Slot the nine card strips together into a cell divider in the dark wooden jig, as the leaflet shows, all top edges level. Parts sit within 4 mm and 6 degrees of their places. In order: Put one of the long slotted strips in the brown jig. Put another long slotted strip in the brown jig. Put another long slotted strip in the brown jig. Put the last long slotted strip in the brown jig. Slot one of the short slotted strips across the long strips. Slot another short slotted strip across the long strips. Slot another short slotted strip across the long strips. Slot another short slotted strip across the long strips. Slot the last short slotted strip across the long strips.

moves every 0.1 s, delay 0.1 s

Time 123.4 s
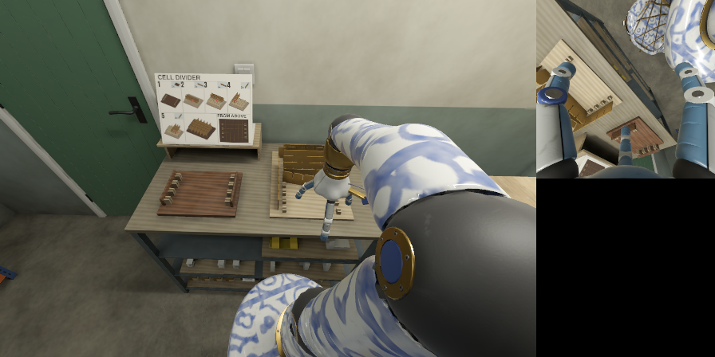C546 R537624337500600500407500464142t500418647i571541647m429541647e529533261 E479546

hold
B503501495
B510503483
B519506467
B528509452
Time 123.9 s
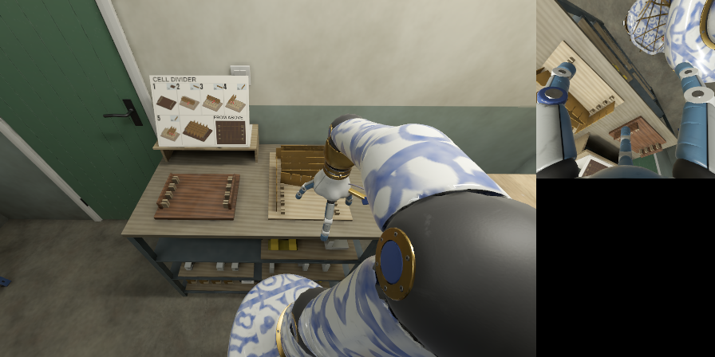C546 R537624338500600500407500464142t500418647i571541647m429541647e529533261 E479546

B535511441
B539512433
B541512430
B539512433
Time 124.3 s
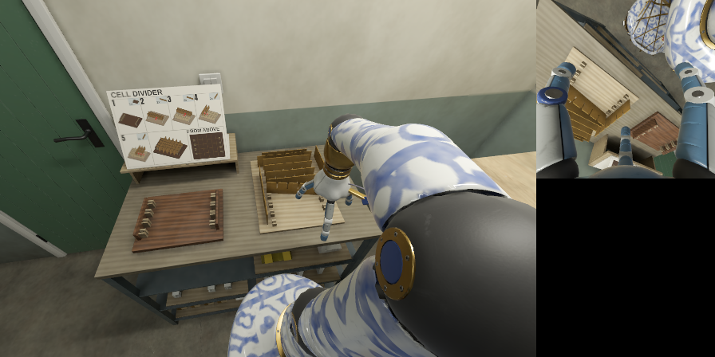C546 R537624337500600500407500464142t500418647i571541647m429541647e529533261 E479546

B535511441
B529509452
B520506466
B509503483
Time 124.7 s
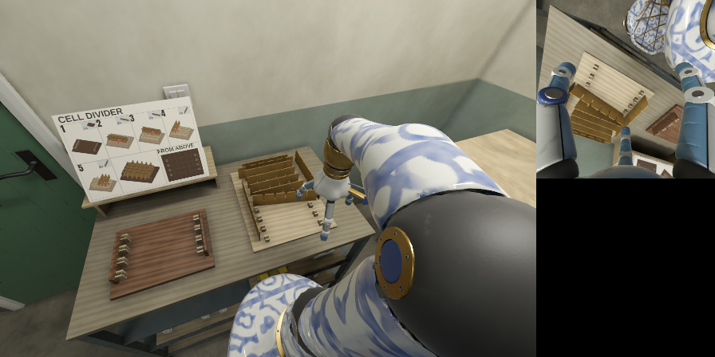C546 R537624337500600500407500464142t500418647i571541647m429541647e530533260 E479546

hold
hold
hold
E501500
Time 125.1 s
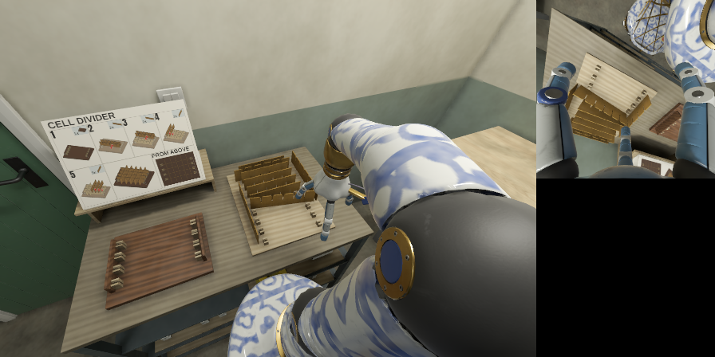C546 R537624337500600500407500464142t500418647i571541647m429541647e529533261 E479546

E514502
E538506
E562509
E570510
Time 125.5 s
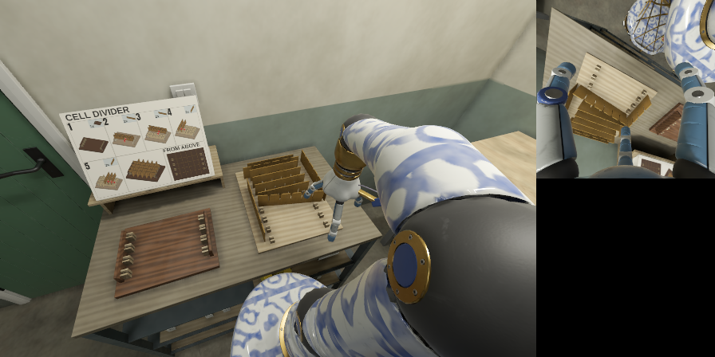C547 R546623334500600500404500472142t500418647i571541647m429541647e531533259 E484547

E555508
hold
hold
hold
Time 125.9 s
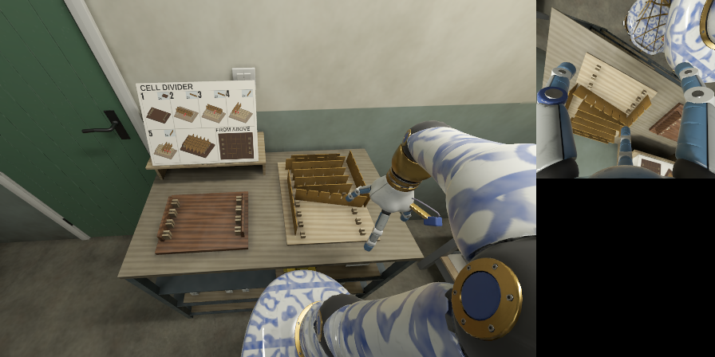C549 R567623322500600500400500494142t500418647i571541647m429541647e537532252 E497549

hold
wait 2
R501502508t500501500i499500500m501500500
R501504516t500507500i494497500m506497500
R502505522t500512500i490494500m510494500
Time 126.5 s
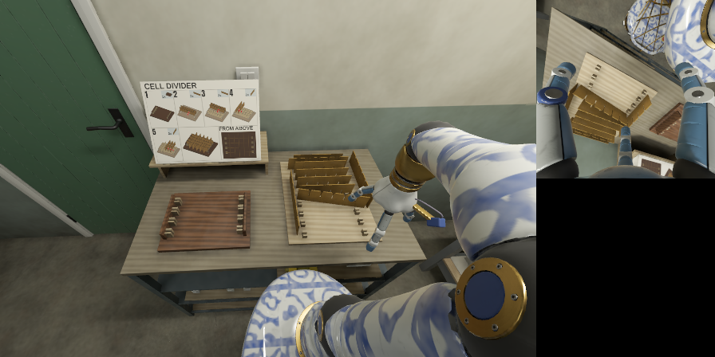C549 R568623323500600500400500495142t500418647i571541647m429541647e537532253 E497549

R502505522t500511500i490494500m510494500
R501506522t500509499i491495499m509495499
R501506522t500506500i491495500m509495500
R501506523t500505500i491494500m509494500
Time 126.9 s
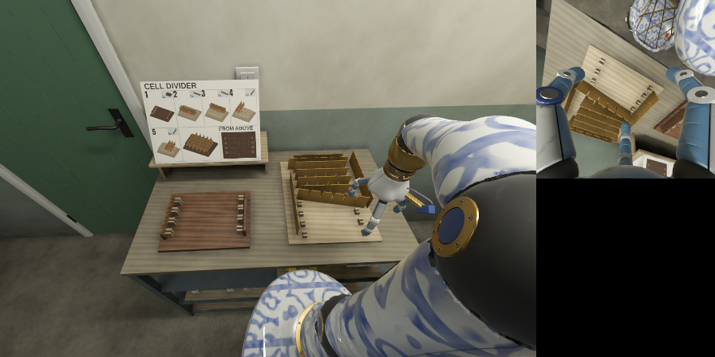C549 R569625331500600499400499495121t500431647i559534647m441534647e538532263 E497549

R501506522t500505500i490494500m510494500
R500506522t500507500i490494500m510494500
R500505522t500508500i490494500m510494500
R499505522t500508500i490494500m510494500
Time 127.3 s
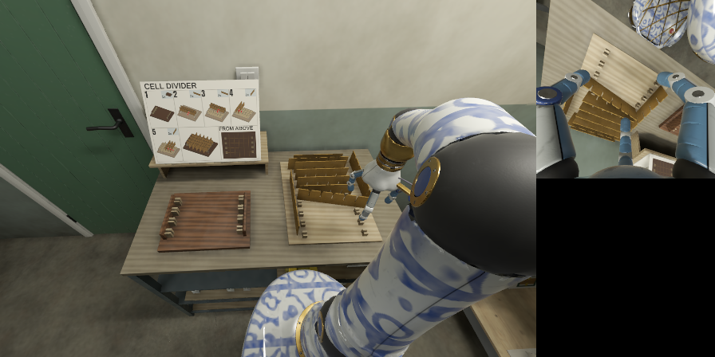C549 R569628341499600499400499494099t500438647i548528647m452528647e539532273 E497549

R499506521t500508500i490494500m510494500
R498506522t500508500i490494500m510494500
R498506522t500509500i489494500m511494500
R497507522501501500500t500510500i489494500m511494500
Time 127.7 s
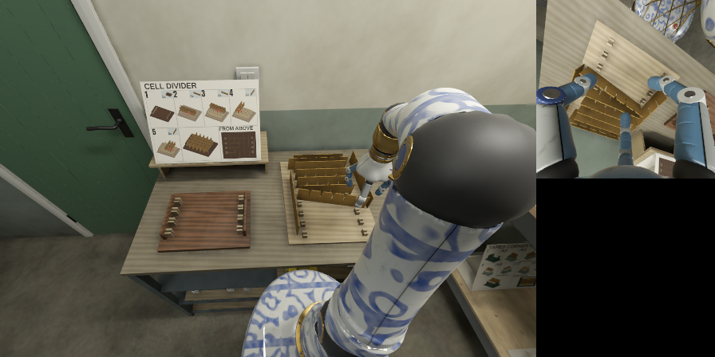C549 R569631350499600499400499495075t500448647i537521647m463521647e540534282 E497549

R496507521t500512500i489494500m511494500
R494507521t500512500i489494500m511494500
R492506520t500512500i489494500m511494500
R490507519t500512500i495497500m505497500
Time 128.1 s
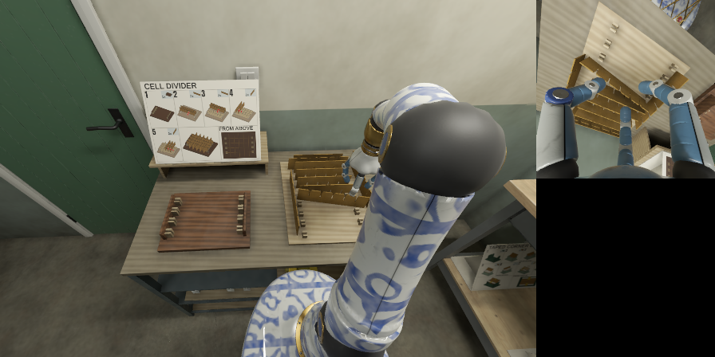C549 R567634359499600500400499496047t500461647i524514647m476514647e540537291 E497549

R487507516t500512500i495497500m505497500
R484506512t500513500
R481506508t500503498i493496497m507496497
R479504502t500512494i481489490m519489490
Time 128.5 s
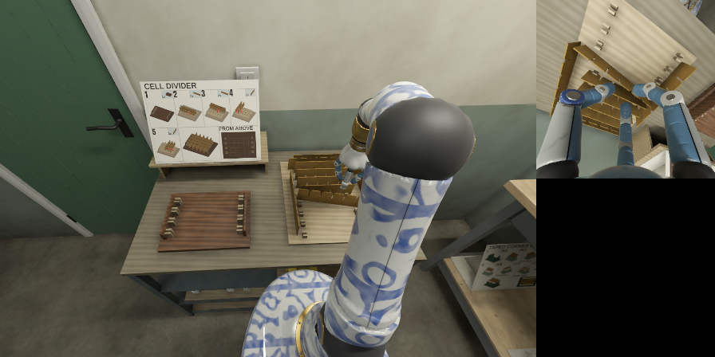C549 R561637366499600500400499496027t500476647i517510647m483510647e539539296 E497549

R479503496t500503500i499500500m501500500
R479502492t500510497i491495495m509495495
R480501490500501500500t500516493i484491489m516491489
R481500488t500498502i507504503m493504503
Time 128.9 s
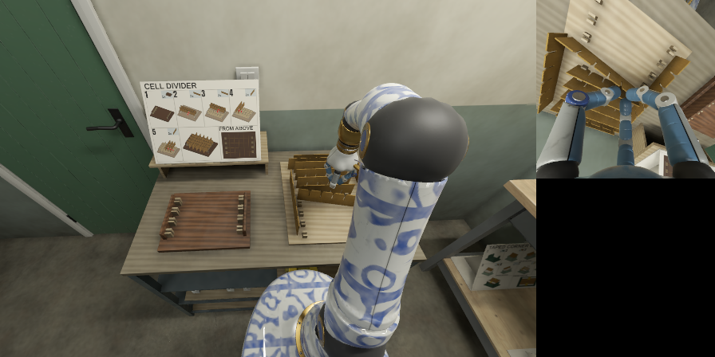C549 R552638365500600500400500496009t500484645i509505644m491505644e537538295 E497549

R481500487
R481500486
R481501487
R481501487
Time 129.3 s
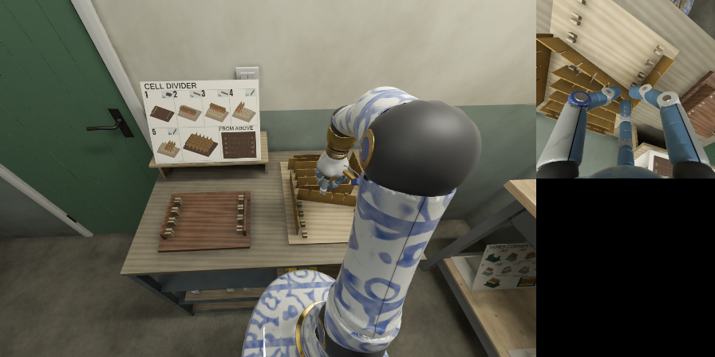C549 R544638360500600500400500497017t500483646i514508646m486508646e535536289 E497549

R482502487
R482503487
R482505487
R482506487
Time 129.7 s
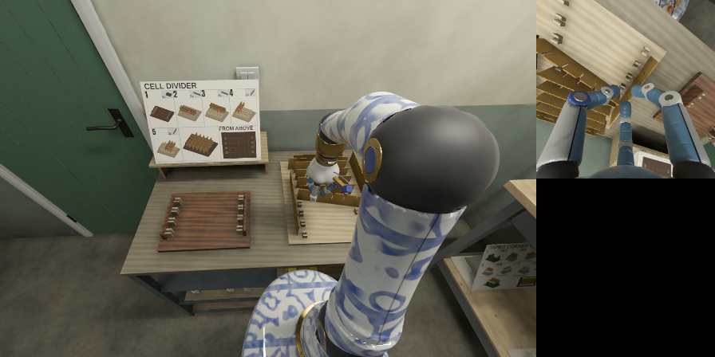C549 R537639354500600500400500497020t500482647i516509647m484509647e534535284 E497549

R483507487
R483510489
R485513490
R487516491
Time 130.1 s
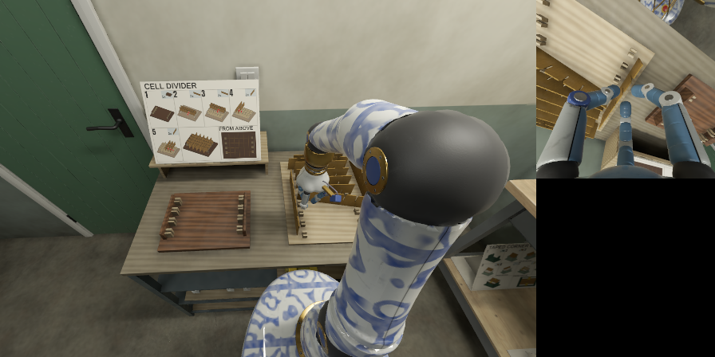C549 R529643349500600500400500497020t500482647i516509647m484509647e533534282 E497549

R490517492
R493518495
R496518497
R498512499
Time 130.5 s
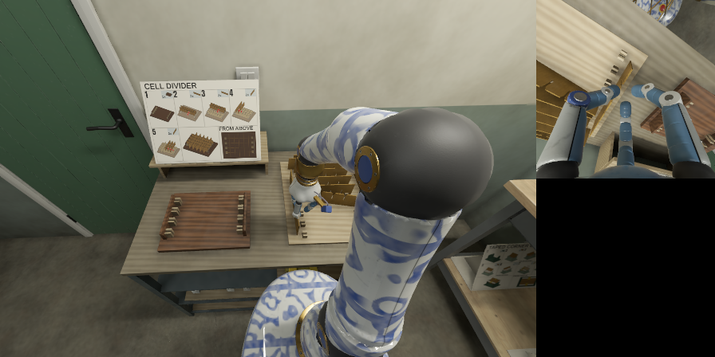C549 R525650346500600500400500497020t500482647i516509647m484509647e531535284 E497549

R500505500
R500501500
hold
hold
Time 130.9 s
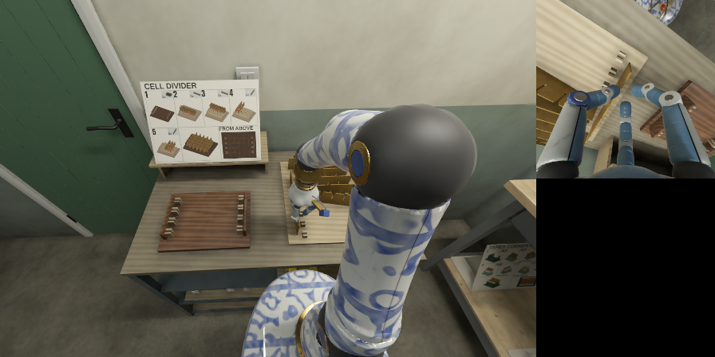C549 R524653346500600500400500497020t500482647i516509647m484509647e531535286 E497549

hold
R499509500
R499518500
R499523500
R499523500
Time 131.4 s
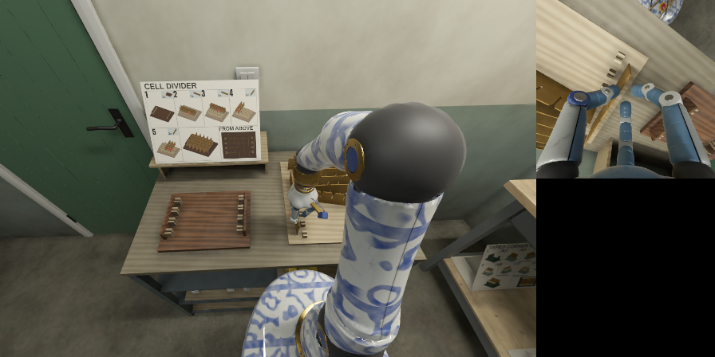C549 R524657345500600500400500497020t500482647i516509647m484509647e530536289 E497549

R499520500
R500516500
R501509500
hold
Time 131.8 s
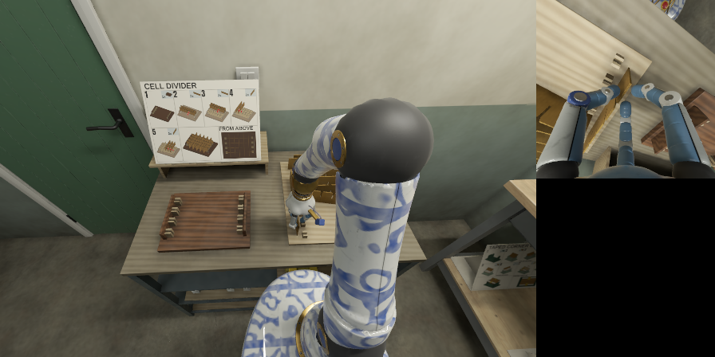C549 R524666345500600500400500497020t500482647i516509647m484509647e529539295 E497549

hold
hold
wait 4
Rt500505500i496497500m504497500
hold
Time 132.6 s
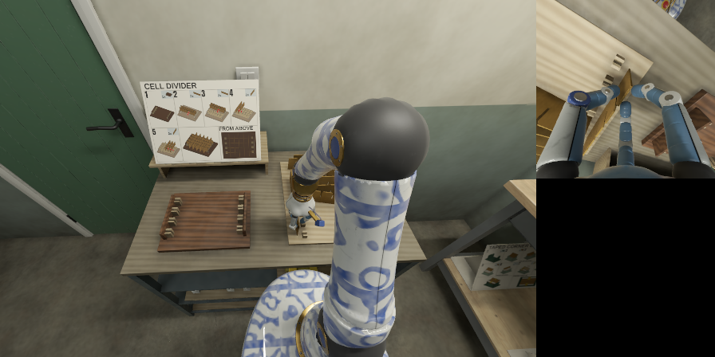C549 R524667345500600500400500497020t500482647i516509647m484509647e529539296 E497549

Rt500505500i495497500m505497500
Rt500505500i495497500m505497500
Rt500505500i495498500m505498500
Rt500505500i495497500m505497500
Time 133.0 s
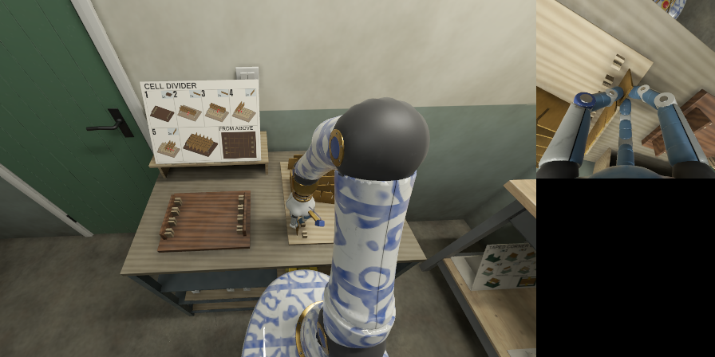C549 R524667345500600500400500497008t500488647i511506647m489506647e529539296 E497549

Rt500500499i499499499m505497499
Rt500499499m506496499
Rt500514493i484490490m515491490
Rt500526485i471483477m527484477
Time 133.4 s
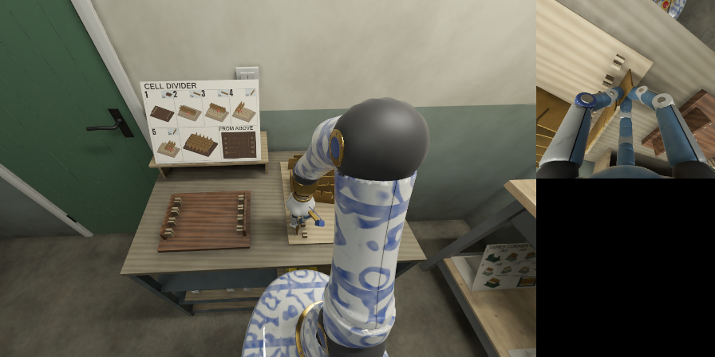C549 R524667345500600500400500497004t500488647i509505647m494504647e529539296 E497549

Rt500534476i464479464m534480463
Rt500531477i466480465m533479465
R500494500m533479465
R500485500
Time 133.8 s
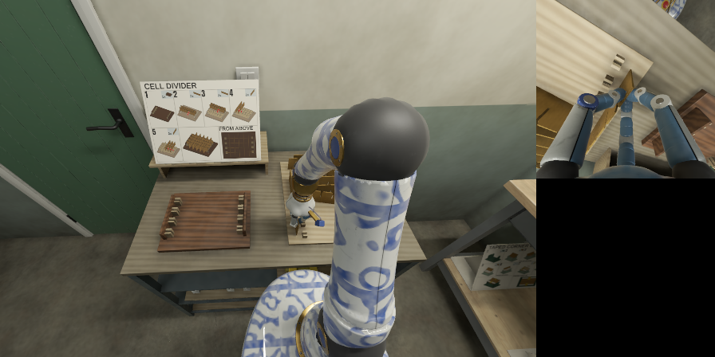C549 R524666345500600500400500497000t500492646i505504645m496504646e529539296 E497549

R501472500t500530478
R501460500
R500453499
R500450500
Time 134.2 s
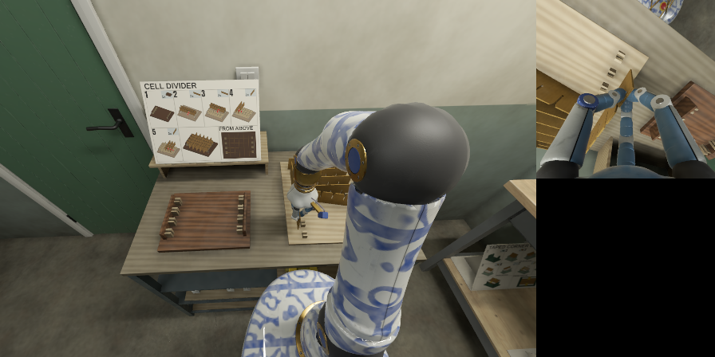C549 R524653346500600500400500497000t500492646i505504645m496504646e530536287 E497549

R500449500
R500449500
R489455499499502500500
R470466499499507500500
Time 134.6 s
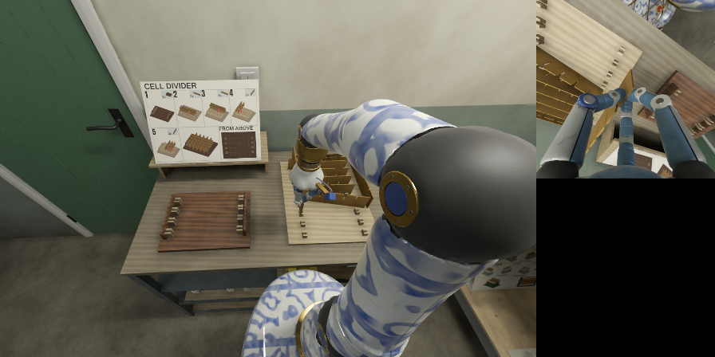C549 R523631346500600501400500497000t500492646i505504645m496504646e533533274 E497549

R455480498499512500500
R447490498500516500500
R445497498500519500500
R444500498500522501500
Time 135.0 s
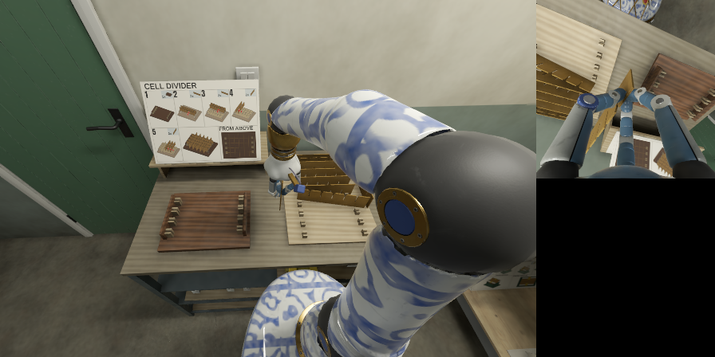C549 R504624345501600500401500516000t500492646i505504645m496504646e532532272 E497549

R444500498500525501500
R444500497500527501500
R444501497500528501500
R445501497500529501500
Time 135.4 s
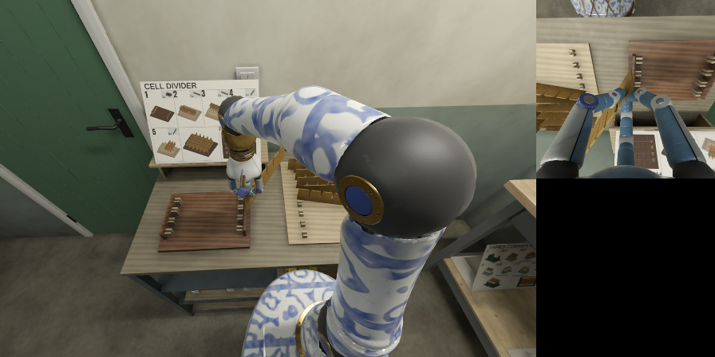C549 R481624343501600500414501551000t500492646i505504645m496504646e526534279 E497549

R444501498501530501500e473509515
R444501498501530501500
R444501497501529502500
R444501498500528502500
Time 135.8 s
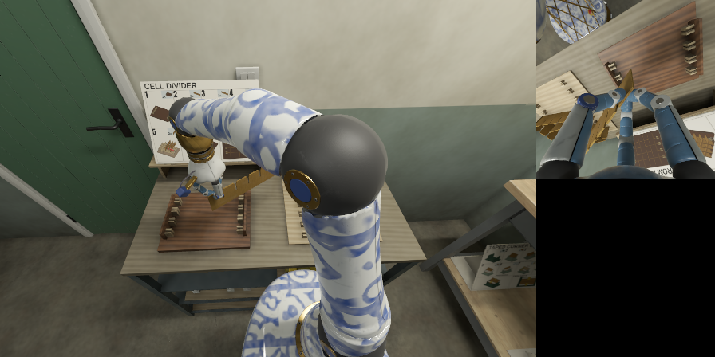C549 R458624342501600500443501582000t500492646i505504645m496504646e514538286 E497549

R444501498500526501500
R445501498501524501500
R446505497501521501500
R446511498501518501500
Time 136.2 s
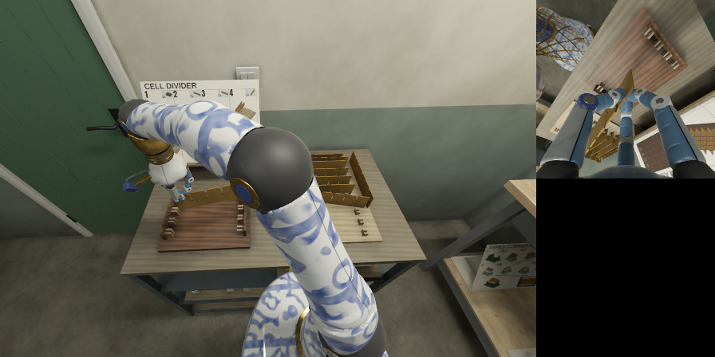C549 R434624341501600500477500597000t500492646i505504645m496504646e500546292 E497549

R452522499500513501500
R462534499500508501500
R476538499501504501500
R488533500
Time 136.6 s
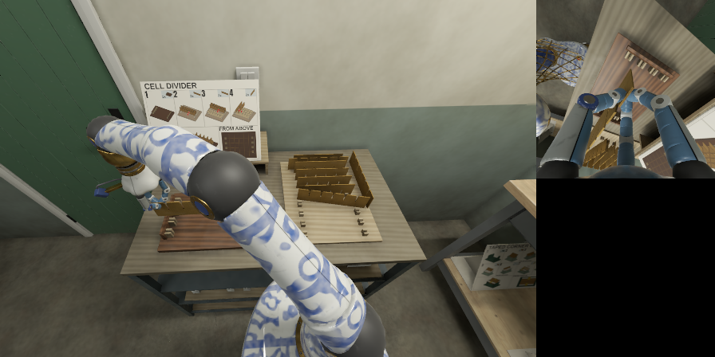C549 R416635340501600499494501600000t500492646i505504645m496504646e484558297 E497549

R497523501
R500511501500500501500
R500504501
R500501500500500501500
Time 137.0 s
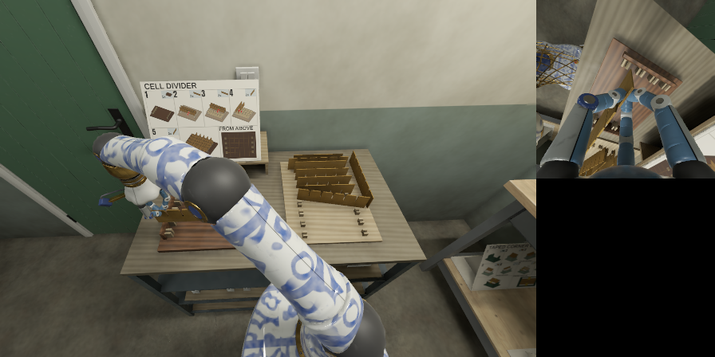C549 R414643340501600500495500600000t500492646i505504645m496504646e481562298 E497549

hold
hold
hold
R501509499
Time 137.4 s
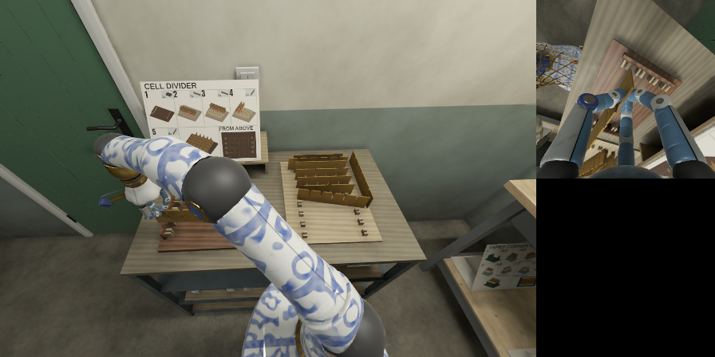C549 R414643340500600500495500600000t500492646i505504645m496504646e481562298 E497549

R501519498
R500524498
R500524499
R500520500
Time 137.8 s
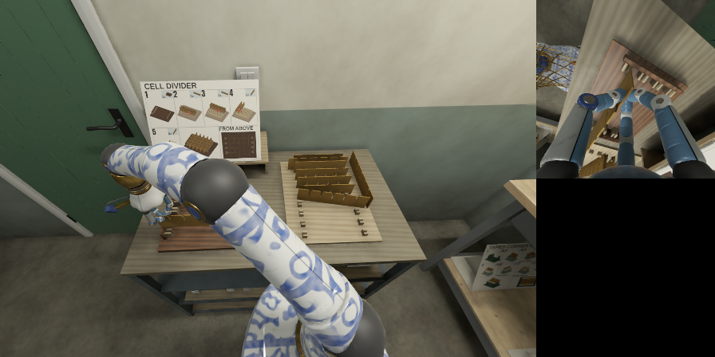C549 R414651339500600500495500600000t500492646i505504645m496504646e480563298 E497549

R501517500
R500517500
R500518500
R500518500i467479466
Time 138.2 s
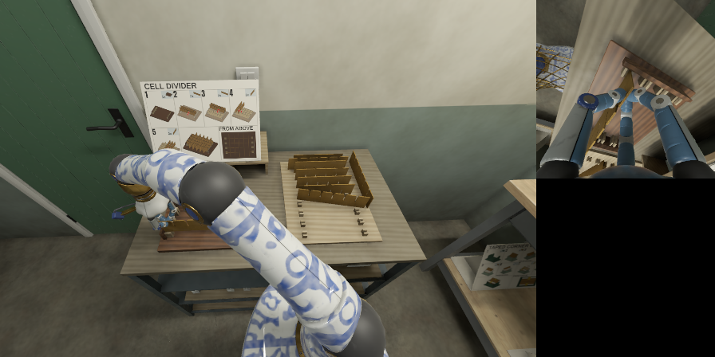C549 R414659339500600500495500600000t500492646i505504645m496504646e479566299 E497549

R501517500
R501511500
R500504500500500500500
hold
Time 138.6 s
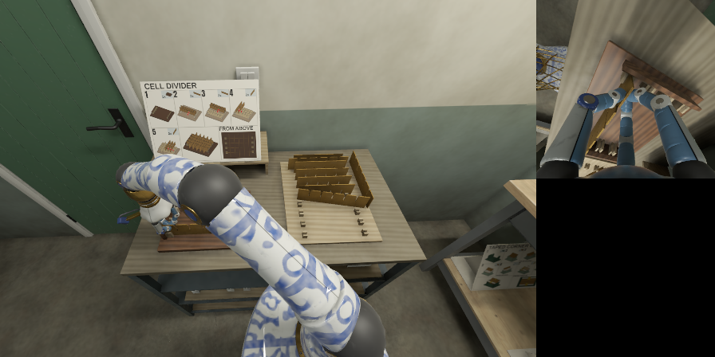C549 R414665339500600500495500600000t500492646i505504645m496504646e477568300 E497549

hold
Rt500524484i473483476m527483475
Rt500509496i490494494m510494494
Rt500499500i501500500m499500500
Rt500499500i501500500m499500500
Rt500498499i501500499m499500499
Rt500499499i501500499m499500499
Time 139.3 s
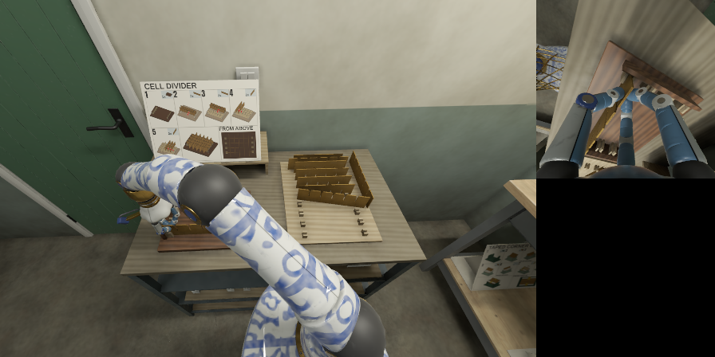C549 R414665339500600500495500600003t500489647i507506646m494506647e477568300 E497549

Rt500495500i504502500m494503500
Rt500492500i507503501m492503500
Ri507503501
Rt500497500
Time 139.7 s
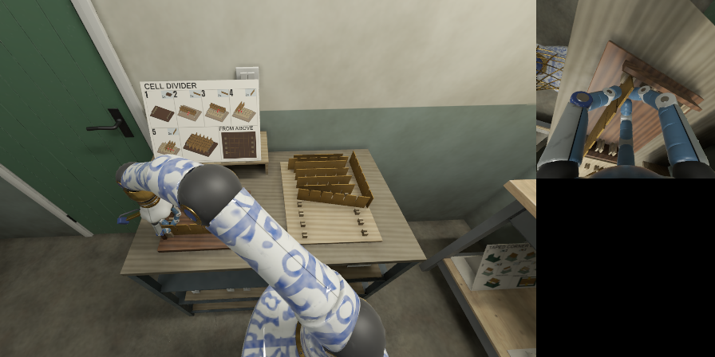C549 R414665339500600500495500600014t500483646i511508646m488508646e477568300 E497549

R500498500
R500490500
R502479500i501500500m499500500
R509468500
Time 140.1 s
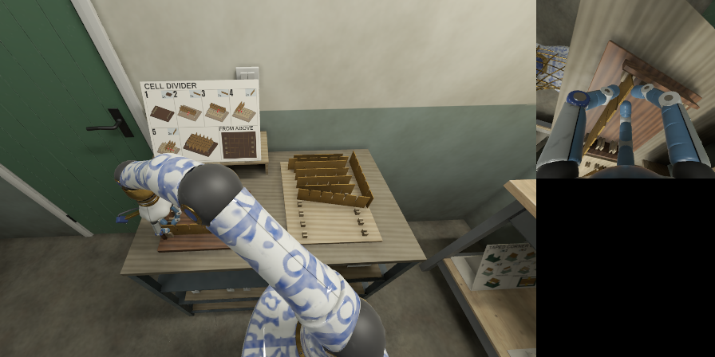C549 R414662339500600500495500600019t500482646i515509646m485509646e478568300 E497549

R519463499
R534470498
R547482498
R554491498501500500500
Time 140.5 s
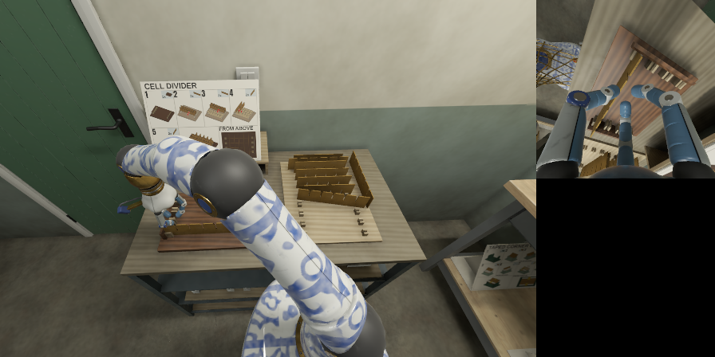C549 R425650339500600500495500600020t500482646i515509646m485509646e486557297 E497549

R556496498
R556499498501500499500
R556500498501500499500
R556500497501500499500
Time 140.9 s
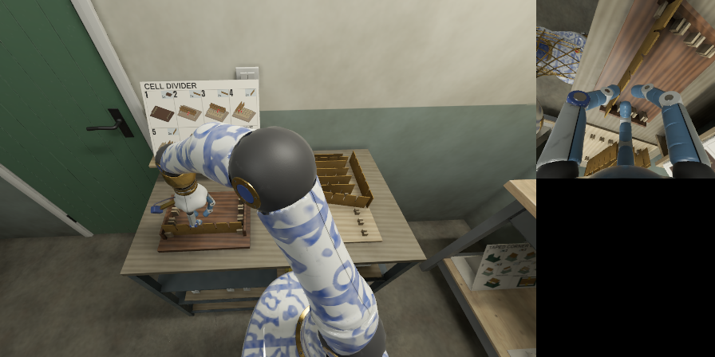C549 R448648338499600503495497600020t500482646i515509646m485509646e501545292 E497549

R556500498501500499500
R556500500502500499500
R555500502
R554500505501500499500
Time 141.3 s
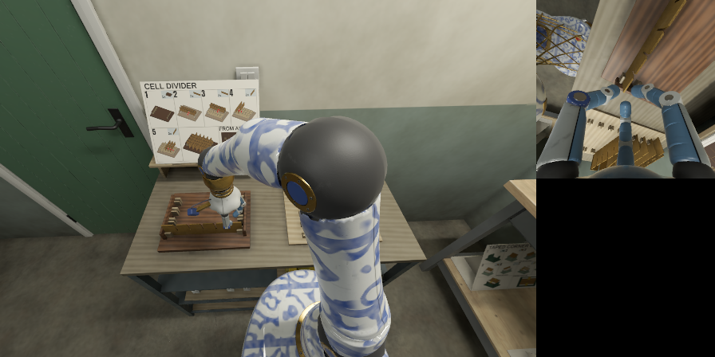C549 R471648338499600505495495600020t500482646i515509646m485509646e514538285 E497549

R554500510502500499500
R553500515502500499500
R551500521502500499500
R547501528
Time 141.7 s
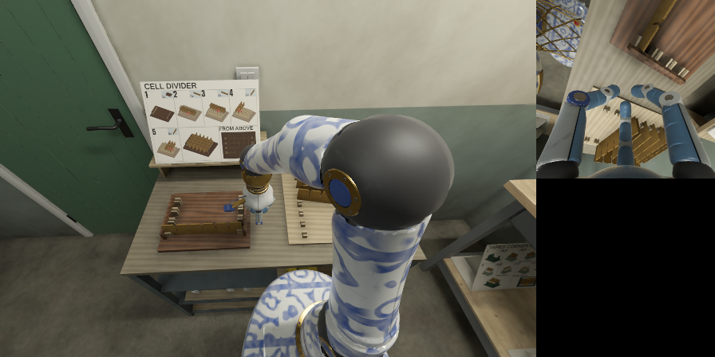C549 R494648343499600508495492600020t500482646i515509646m485509646e523535281 E497549

R542500534502500499500
R536500540
R531500545502500499500
R524500549503500499500
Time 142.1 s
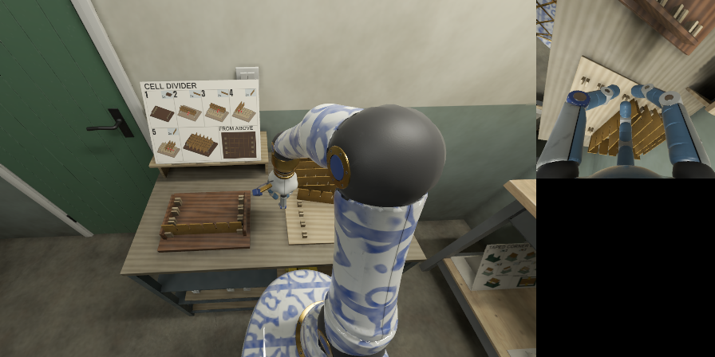C549 R511648358499600510495490599020t500482646i515509646m485509646e526536287 E497549

R519500551
R514500553502500500500
R510500555502500500500e495520536
R507500555503500500500e494523536
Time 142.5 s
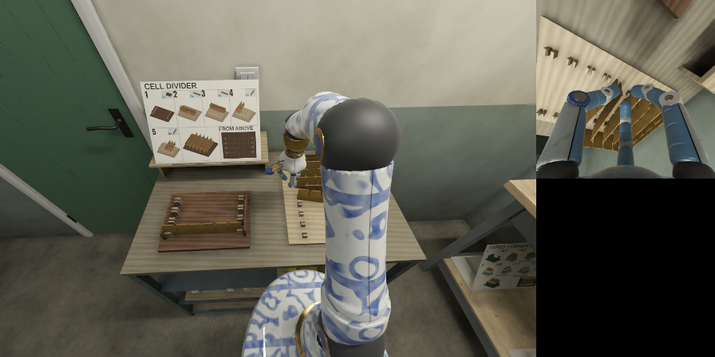C549 R518648380499599512495488599020t500482646i515509646m485509646e525542302 E497549

R505500554
R506500555
R506501555502500500500
R505503554
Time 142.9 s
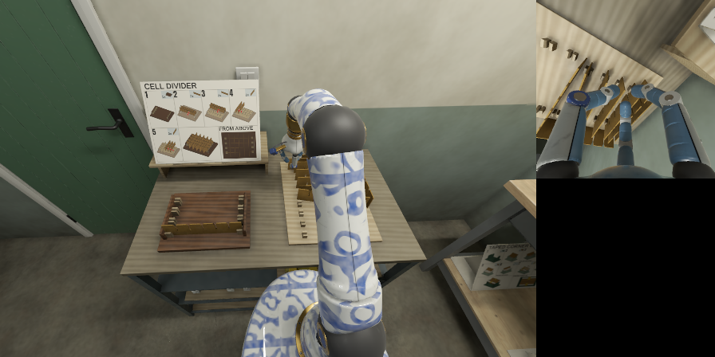C549 R521648403499599513495487599020t500482646i515509646m485509646e524553317 E497549

R505505551
R504510540
R501513526
R499509512
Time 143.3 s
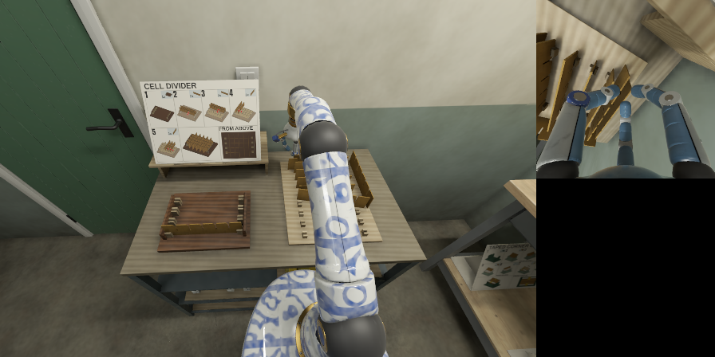C549 R524652422499599513495487599020t500482646i515509646m485509646e526571332 E497549

R499505504
hold
hold
hold
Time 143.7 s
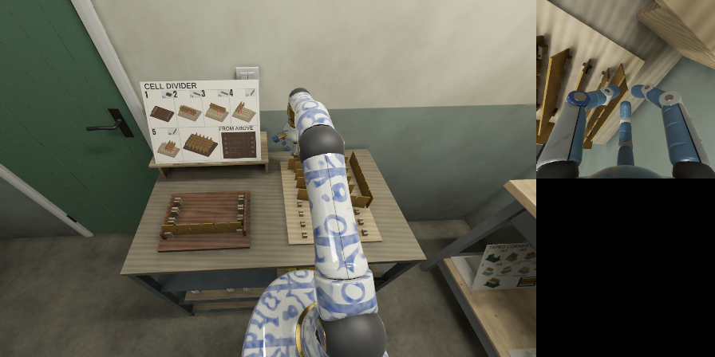C549 R524654424499599514495486599020t500482646i515509646m485509646e526575335 E497549

R499510500
R499520501
R500523501
R500519501
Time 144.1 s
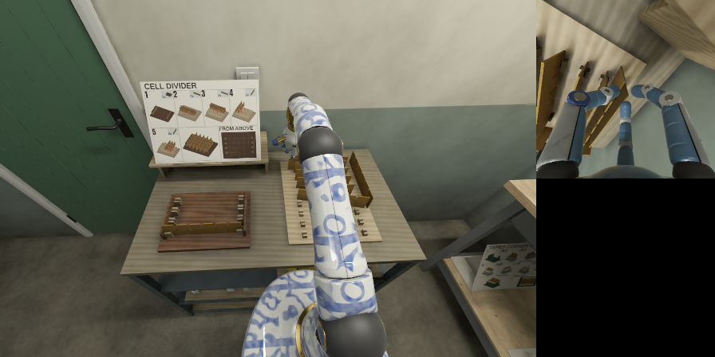C549 R523659424499599514495485599020t500482646i515509646m485509646e526576336 E497549

R500514500
R500512500
R500510498
R500508497
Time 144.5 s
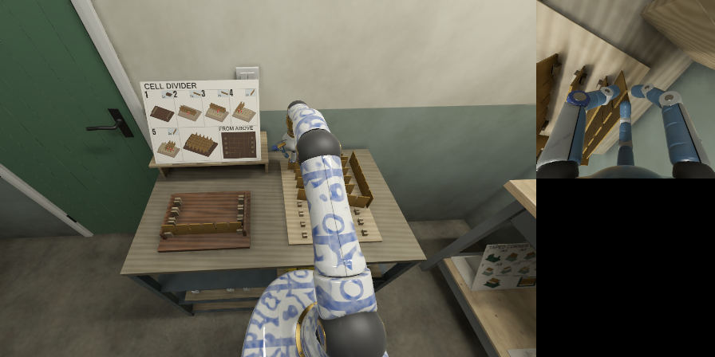C549 R523665424499599515495485599020t500482646i515509646m485509646e526579337 E497549

hold
hold
hold
Rt500505500i496498500m504498500
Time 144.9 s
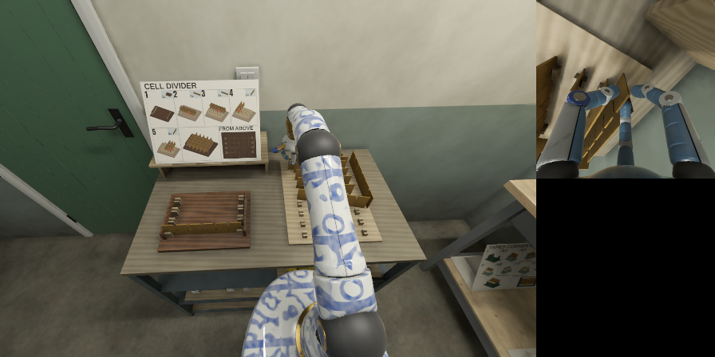C549 R523667424499599515495485599020t500482646i515509646m485509646e526579337 E497549

hold
Rt500505500i496498500
Rt500505500i496497500m504498500
Rt500505500i496497500m504498500
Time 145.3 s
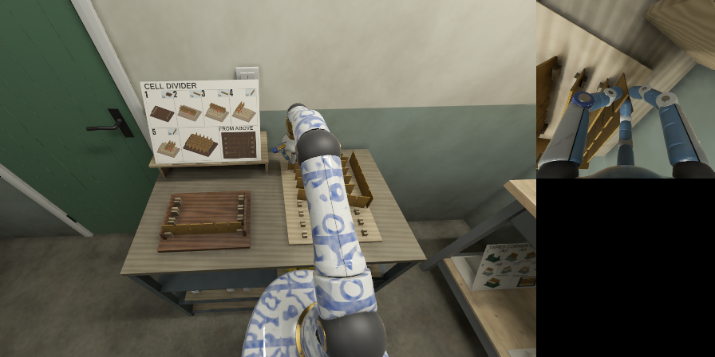C549 R523667424499599515495485599011t500487646i512507646m488507646e526579337 E497549

Rt500505500i496497500m504498500
Rt500499500i500499500m504497500
Rt500499500m505497500
Rt500499499i501500499m505496499
